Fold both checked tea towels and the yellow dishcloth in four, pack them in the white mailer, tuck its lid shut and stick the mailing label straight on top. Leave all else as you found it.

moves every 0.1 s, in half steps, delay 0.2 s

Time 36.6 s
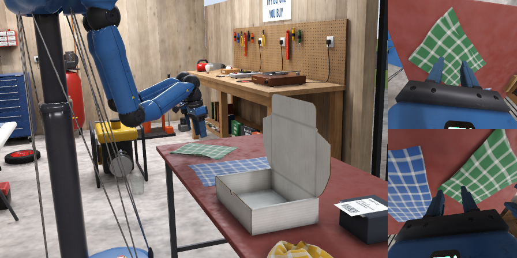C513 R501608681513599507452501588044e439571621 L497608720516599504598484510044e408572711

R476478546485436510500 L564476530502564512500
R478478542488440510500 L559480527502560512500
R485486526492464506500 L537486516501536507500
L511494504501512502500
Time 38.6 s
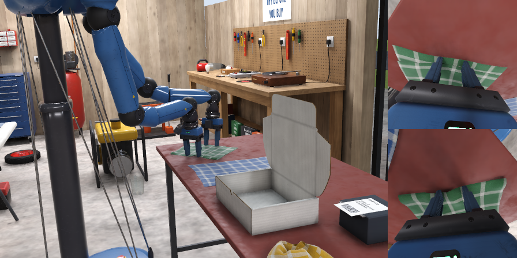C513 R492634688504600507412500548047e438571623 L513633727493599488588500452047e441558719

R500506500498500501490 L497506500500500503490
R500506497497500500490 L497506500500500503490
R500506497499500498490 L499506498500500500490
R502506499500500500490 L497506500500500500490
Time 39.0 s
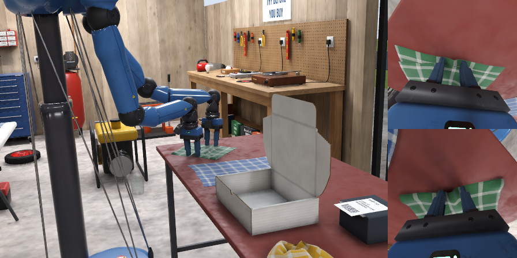C513 R492634688504600507412500548037e438571623 L513634727493599488588500452033e441558719

R502506499500500500494
hold
hold
hold
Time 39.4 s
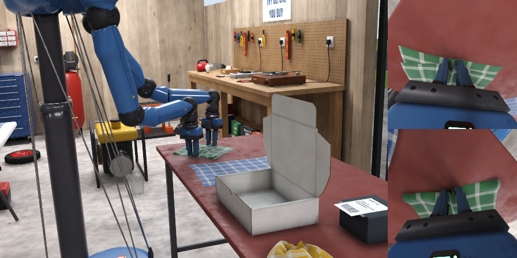C513 R492634688504600508412500548022e438571623 L513634727494599488588500452023e440558719

R499506498498500501490 L497504500500500503490
R499506498498500501490 L497504500500500503490
R502506499499500498493 L499506498498500501493
R502506499499500498493 L499506498498500501493
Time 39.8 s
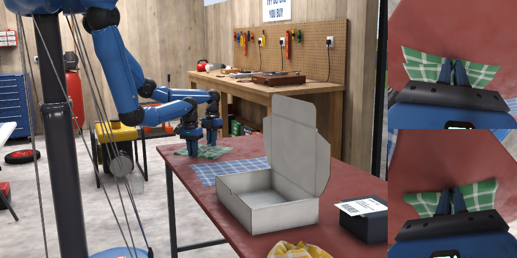C513 R492634688503600507412499548013e438571623 L513634727493599488588500452013e441558719

R500506497500500500495
R500506497500500500495
R502506499500500500495
hold
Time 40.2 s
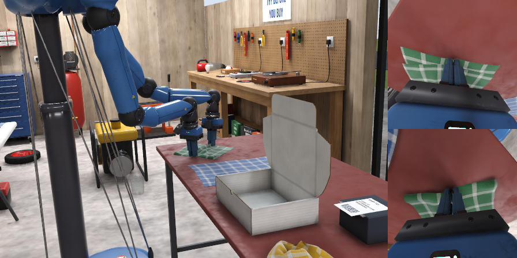C513 R492634688504600508412500548009e438571623 L513634727494599488588500452006e441558719

hold
R500506497497500500500
hold
hold
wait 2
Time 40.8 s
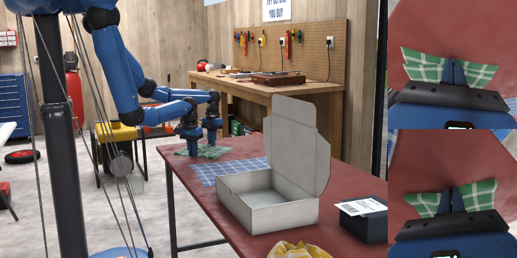C513 R492634688504600507412500548009e438571623 L513634727494599488588500452006e441558719

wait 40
R502476499 L497474500500500500500
R503444500499500498500 L496442498502498499500
R501418502497500497500 L496420495502498496490
R496412498496498495500 L492412494502498493500
R489416491496494493500 L481414490504494492500
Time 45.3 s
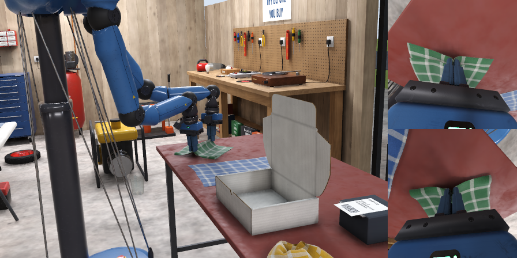C513 R492623688505600506412501548009e438571623 L513623727495599489588499453006e437561718

R486422480495488491500 L467422483502488490500
R480436470494482492500 L453438474503480487500
R474452459492478491500 L439450468503476487500
R466464450493472488500 L423462460503472487500
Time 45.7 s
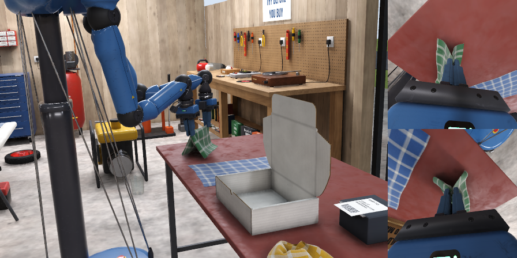C513 R489606684511599504409508540009e436571622 L507606723505599491592492461004e427566716

R461472444491468486500 L413472455501466486500
R461478441490466488500 L408476452501464486500
R464480441491466489500 L409478451501464486500
R471480438493466488500 L418480446501464486500
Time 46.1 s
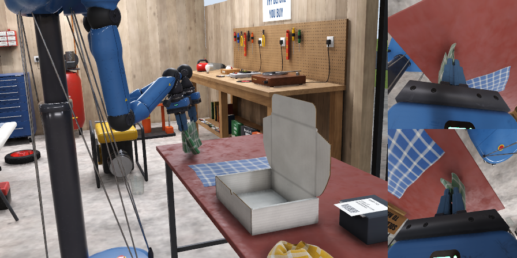C513 R481599672520598502403519517009e427573611 L489599714517598496597482483004e405572711

R482482432495466488500 L429482437501466489500
R492484425497468490500 L441482427501466489500
R503486419497470490500 L453484419499466490500
R516488413498468491500 L468486409499468493500
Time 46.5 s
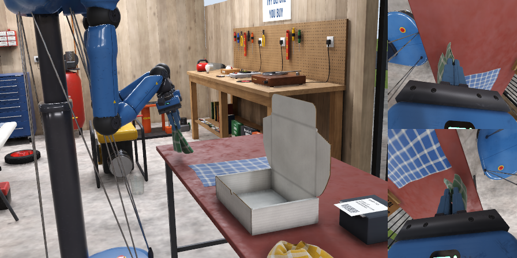C513 R477596659527596504404527494009e420573601 L474596702526596502596474506004e389573710

R525488414499470493500 L480490407501470494500
R518494446499484496500 L490494441500482497500
L496498480499494498500
R501500502499500498500
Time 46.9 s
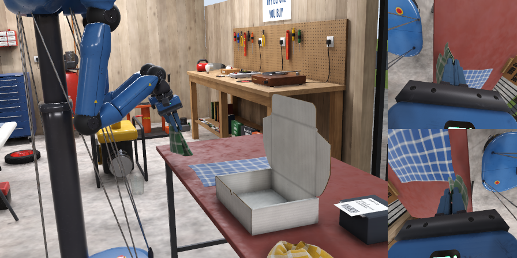C513 R481593641531595510409532473009e404570592 L468593683531595510591468527004e387573712

hold
hold
hold
hold
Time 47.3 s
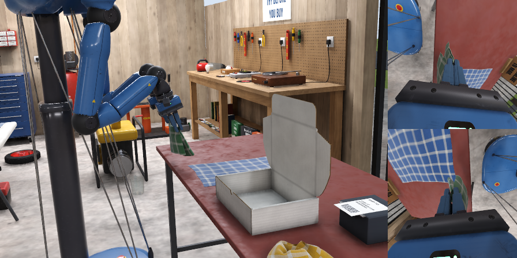C513 R481593641531595509410533472009e404570592 L468593683531595510590468528004e387573712

hold
hold
hold
hold
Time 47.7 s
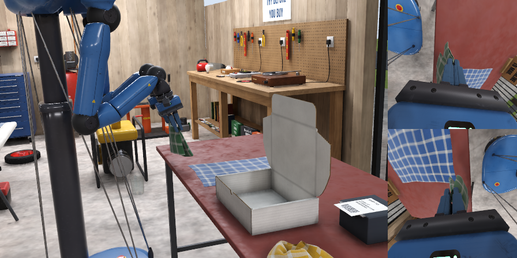C513 R481593641531595509410533472009e404570592 L468593683531595510590467528004e387573712

B500497500
B500492500
B500487500
B500481500
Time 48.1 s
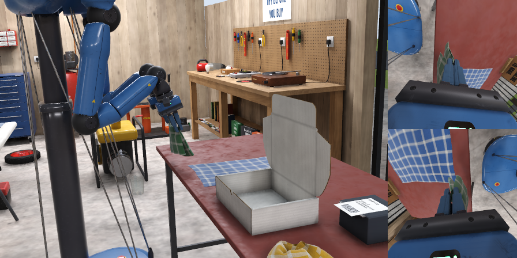C513 R481593640531595509410533472009e404570590 L468593682531595509590467528004e388573711

B500476499
B500472499
B499468500
B499463500
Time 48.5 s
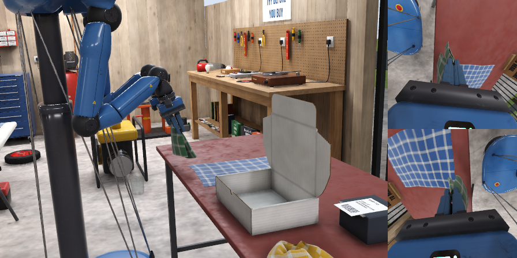C513 R484593631531595509410533472009e406570584 L471593673531595509590467528004e390573704

B500459499
B500456499
B500452499
B499449499
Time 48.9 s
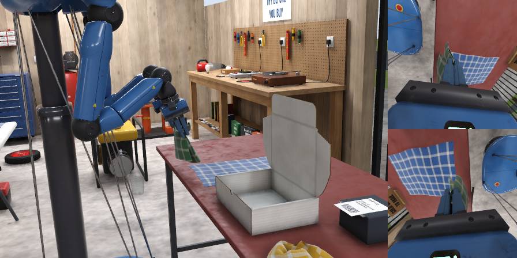C513 R489593613531595509409533473009e412570564 L476593654531595509590467528004e396573684

B499447499
B499445499
B500444499
B500443499
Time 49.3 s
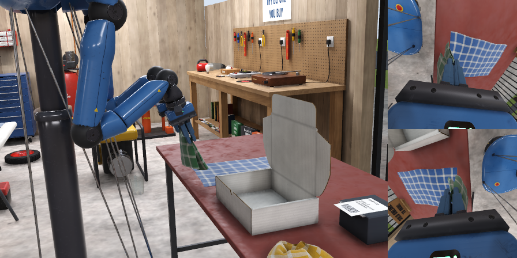C513 R496593590531595509409533473009e419570541 L483593632531595509591467527004e403573662

B500443499
B499443499
B499443499
B500444499
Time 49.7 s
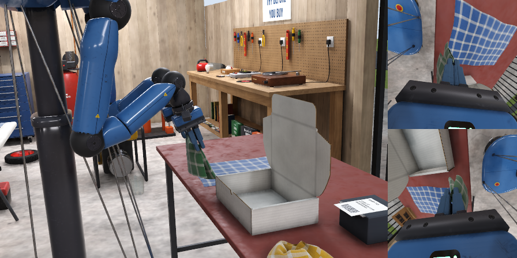C513 R504593565531595509409532473009e426570517 L491593607531595509591468527004e411573637

B500445499
B499447499
B499450499
B500453499
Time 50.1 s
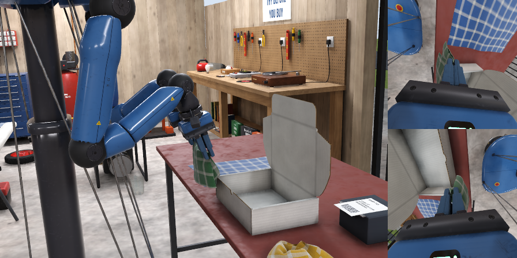C513 R510593544531595509409533473009e431570499 L497593586531595509591467527004e416573619

B500456499
B500459499
B500463500
B500467500
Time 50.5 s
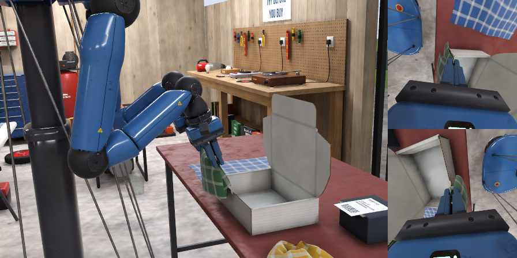C513 R516593522531595509409533474009e438570474 L504593564531595509591467526004e424573595

B499472499
B499477499
B500482500
B500487500
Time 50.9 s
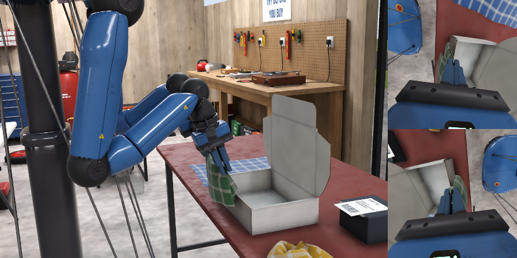C513 R520593509531595509409532474009e442570462 L507593551531595509591468526004e427573582

B500492500
hold
hold
hold
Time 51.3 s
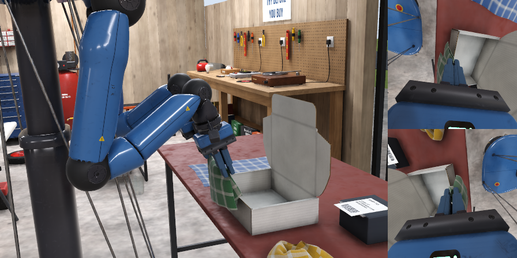C513 R521593505531595509409533474009e443570458 L509593547531595509591468526004e429573579

hold
hold
hold
hold
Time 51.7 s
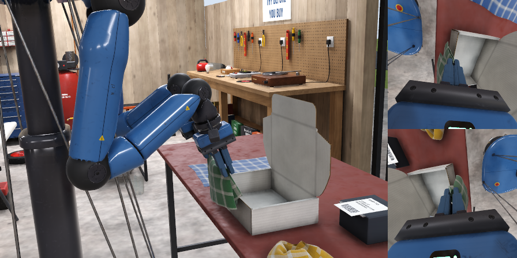C513 R521593506531595509409533474009e443570458 L508593548531595509591467526004e428573579

hold
R476490502500498500500 L474490501498498501500
R456482500500496503500 L453482500
R466486500 L464488501501498502500
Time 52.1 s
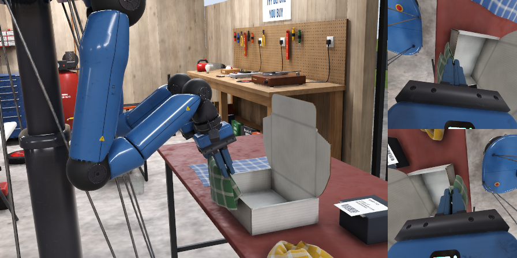C513 R519592506531595509409532473009e442569457 L506592548531595509591468527004e427573579

L487496500
hold
hold
hold
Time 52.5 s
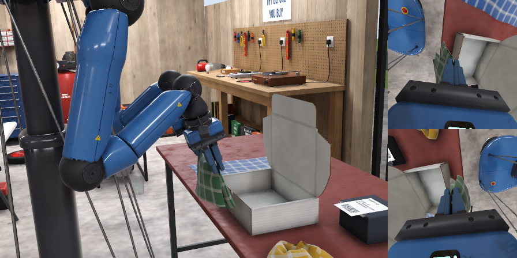C513 R514590506530595509409531472009e441568454 L502590548530595510591468527004e426573581

hold
hold
hold
hold
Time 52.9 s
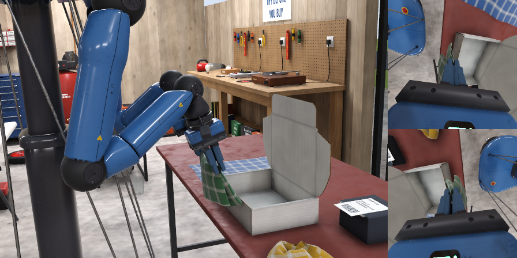C513 R515590506530595509409531472009e441568455 L502590548530595510591469527004e426573581

L500500500
hold
hold
hold
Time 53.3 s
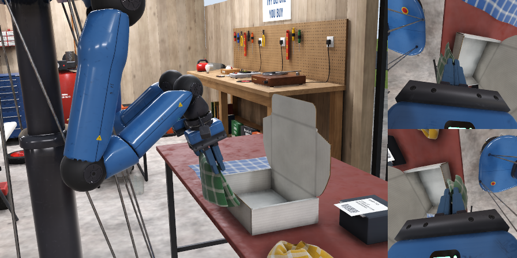C513 R515590506530595509409531472009e441568455 L502590548530595510591469527004e426573581

hold
hold
hold
hold
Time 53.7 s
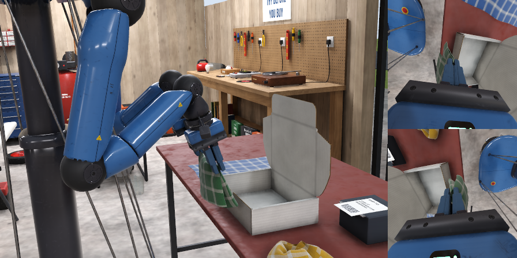C513 R515590506530595509409531472009e441568455 L502590548530595510591468527004e426573581

hold
R510518494 L510518494
R521536490 L522536489
R530534498 L530534498
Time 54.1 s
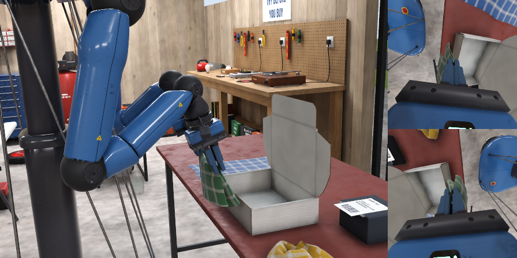C513 R516592506530595509409531472009e440568455 L503592547530595510591469527004e426573581

R537522510 L537522510498500501500
R544514521498500501500 L545512522
R550508529500500503500 L550506529
R553502532 L553504532500500500500
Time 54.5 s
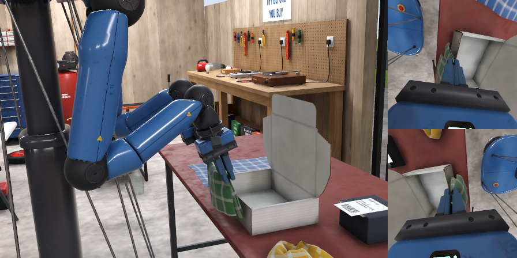C513 R524598507529595509409531472009e444570460 L511598549529595509591470528004e429573578

R551500530 L551502530498500501500
R533500517498500501500 L531500518
L509498505
hold
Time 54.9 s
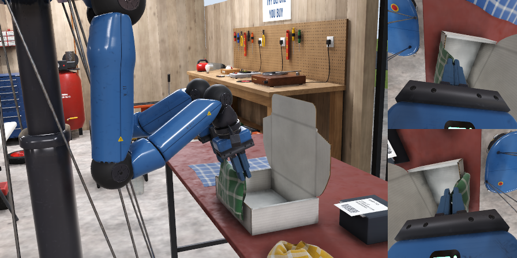C513 R533598513528596509409530472009e454572466 L520599555528596508591471528004e434573576

hold
hold
hold
hold
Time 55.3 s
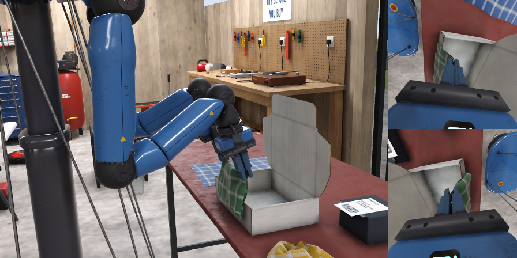C513 R533598513528596509409529472009e455573468 L521598555528596508591470528004e435573575

R529522507 L529522507
R558542514 L558540514
R568548516 L570548515
R567548515502500499500 L568548516
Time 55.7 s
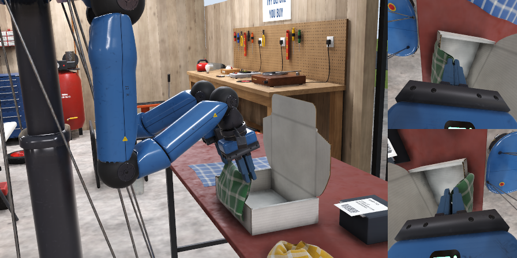C513 R538602514528596509409529472009e457573469 L525602556528596508591471528004e436573575

R563548516 L564548517502500499500
R558548517500500497500 L558548517
R553548516 L554550515502500496500
R550548516502500496500 L551548515
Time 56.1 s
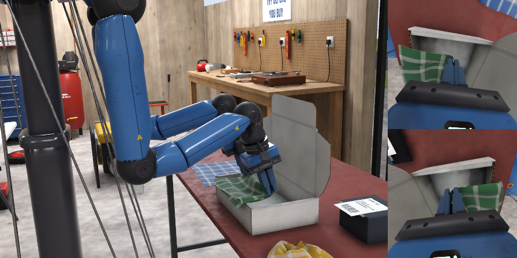C513 R554614518528596509409529472009e468573476 L541614560528596509592471528004e448572573

R546548514 L546546514499500496500
R540544511502500496500 L539544512499500496500
R532538510 L532540510502500496500
R525534508500500497515 L528532508502500496520
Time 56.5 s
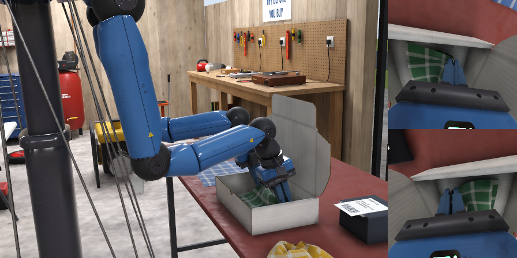C513 R564625521530595510409532472009e475572479 L551625563530595509591469528004e455570572

R514520504500500497500 L514520504
hold
hold
hold
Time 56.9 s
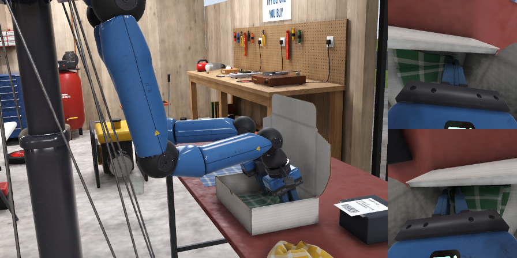C513 R568630522531594510410533472023e478572480 L555630564531594510590467527004e458570572

hold
hold
hold
R492476499 L492476496
R481450495 L481450493
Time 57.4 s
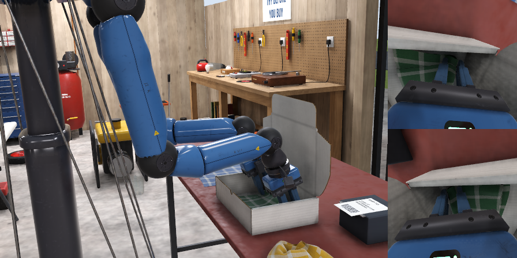C513 R567630522532594510410533472024e478572480 L555629564532594510590467527024e457570572

R468438496 L471438487
R461436496500500503500 L465436483500500503500
R453434497 L460434476
R451432497498500504506 L455434475498500504506
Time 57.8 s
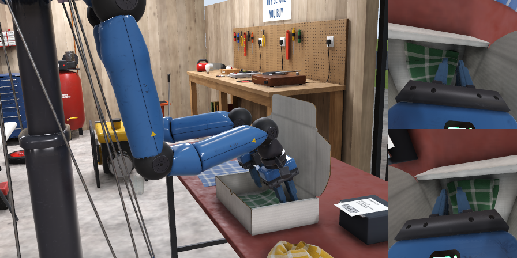C513 R562619521532594510410533472024e473573478 L550619562532594510590467527024e453571572

R445430491498500504500 L450432477
R443430485498500504523 L445430481498500504523
R443432475 L439432489
R447438468 L439438496
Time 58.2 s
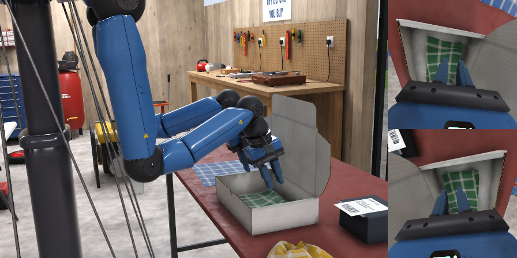C513 R551604520529595509409531472024e468573476 L540604557530595509591469527029e448572572

R466464479 L460464499501498502500
L487488500
L501500502500500503500
R503502500
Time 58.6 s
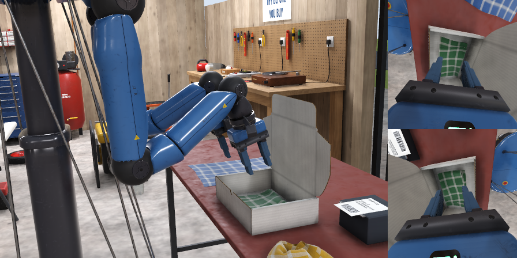C513 R542593515529595509409530472047e464573473 L530593556529595509591469528047e444572572

hold
hold
hold
hold
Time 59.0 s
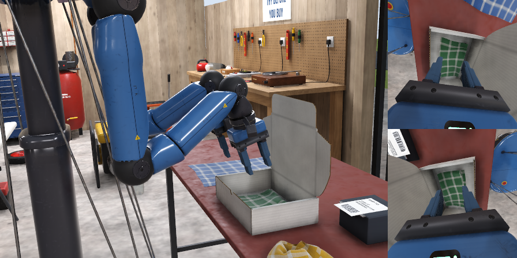C513 R542593515528596509409530472047e464573473 L530593556528596508591471528047e445572572

B500501500
B500507500
B501517500
R498498504 B501529500
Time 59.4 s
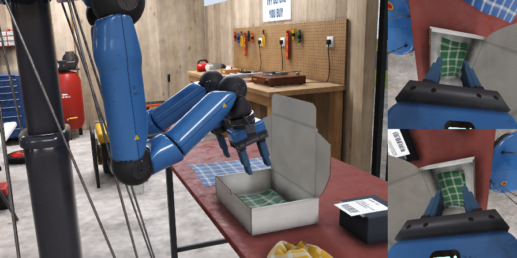C513 R542593515528595509409530472047e464573473 L530593556528596509591471528047e445572573

L496500508 B501540500
B501548501
B501552501
B501552500
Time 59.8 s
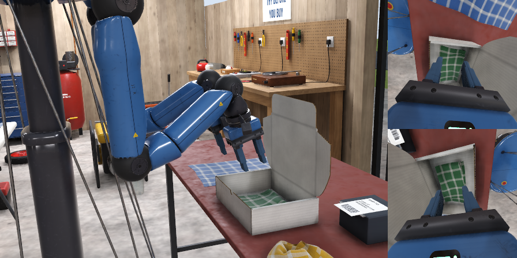C513 R538593528528595509409530472047e460573490 L526593569528596509591471528047e440572589

B502550500
B502545500
B501538500
B501528500
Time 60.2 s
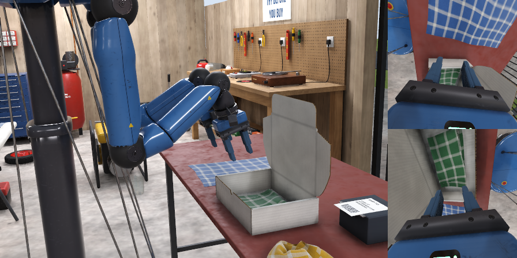C513 R533593549528595509409530472047e455573507 L520593590528596508591471528047e436572606

B500516500
hold
hold
hold
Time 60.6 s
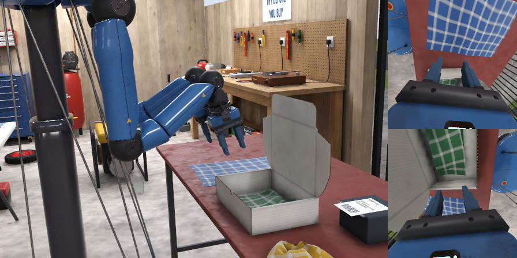C513 R529593562529595508409530472047e452573519 L517593603528596508591471528047e432572619

hold
hold
hold
hold
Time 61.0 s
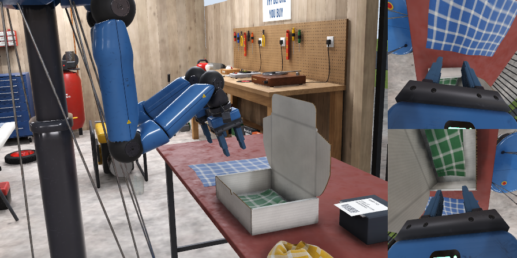C513 R530593560528595509409530472047e452573519 L517593601528596509591471528047e432572618

hold
hold
R507502515508528506500 L506500516500500503500
R510502534515556511500 L511502535
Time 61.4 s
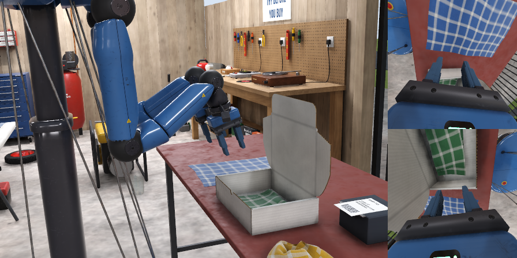C513 R529593561528595509409530472047e452573519 L517593602528596509591471528047e432572619

R512502542517564511500 L515504542498500504500
R512502542517566511500 L515504542498502504500
R512502539516566513500 L513502541498502504500
R514500538519566513500 L512500537500500503500
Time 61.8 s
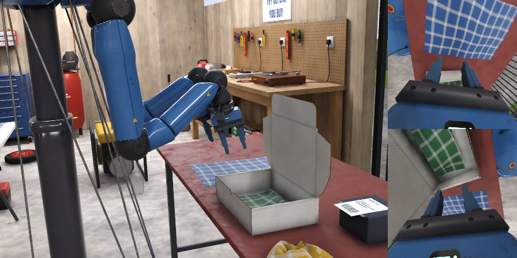C513 R532594568525597508404523513047e458573524 L520594609526596507592473528047e434572619

R512500539519566513500 L512502537501500504500
R512502539517564511500 L512502539499500506500
R512502539517564511500 L513502541498500504500
R513502541517566511500 L513502541500500503500
